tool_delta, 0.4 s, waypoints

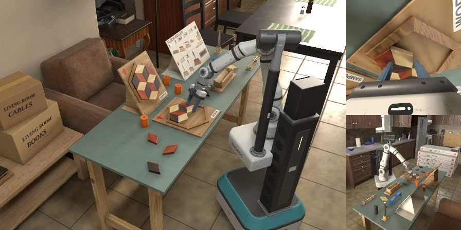R 102 1136 1614, -38 90 -22, 50 0 -87, 58. Base. Camera 1179, 0 60 80, 100 0 0

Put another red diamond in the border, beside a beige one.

R488505487500500500510 B500500500
